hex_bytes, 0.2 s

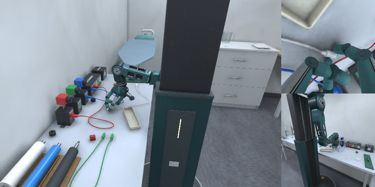R -153 586 971, -44 87 -24, -76 -50 -41, 30, tips 0 29 106, 18 10 153, -18 10 152. Base. Camera 596, 2 45 89, 100 -4 0

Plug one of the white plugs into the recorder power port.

800800800800800800EFC8008008007BF7E18067FE80780E800800800
